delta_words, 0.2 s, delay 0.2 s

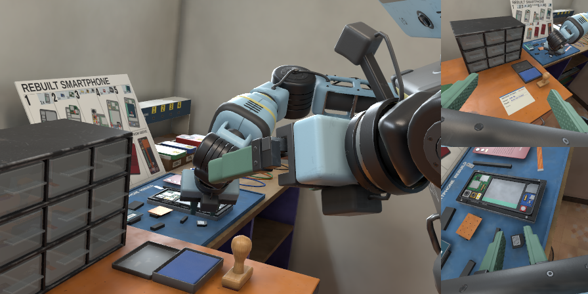R 3 375 1038, -8 72 69, 99 0 11, 30. L 64 131 475, -51 42 75, 85 13 50, 110. Base. Camera 419, 2 22 97, 99 -10 0

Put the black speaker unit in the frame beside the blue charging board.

R down 18 L right 0
